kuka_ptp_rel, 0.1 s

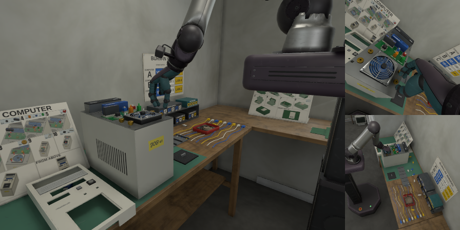R joints 6 42 36 131 53 -41 -42, 429 143 286, 0 -1 -100, 100 0 0, 26, tips 15 26 125, 23 67 125, 6 67 126, -10 40 66, -22 39 59. Torso joints 893. Base. Camera -26 614 422, 63 -73 -26, -76 -65 0

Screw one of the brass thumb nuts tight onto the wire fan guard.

PTP_REL {A1 -0.22, A2 1.74, A3 -0.45, A4 -0.39, A5 -1.54, A6 -0.96, A7 0.94}
GRIP(25.9)
